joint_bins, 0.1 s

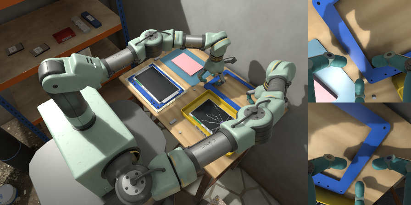R joints 95 16 -110 40 -101 97 -98, 671 -210 831, 0 2 -100, 1 -100 -2, 48, tips 0 -33 133, 27 16 133, -28 16 133. L joints 91 3 -97 46 -116 103 -79, 638 39 830, 0 -2 -100, 1 -100 2, 48, tips 0 32 132, 28 -16 132, -28 -16 133. Torso joints 258. Base. Camera 32 -373 1644, 30 49 -82, 79 -61 -8

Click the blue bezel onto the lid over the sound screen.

128 128 128 128 128 128 128 88 128 128 128 128 128 128 128 128 128 128 129 128 130 128 128 129 86 128 128 128 128 128 128 128 128 128 128 128 128 128
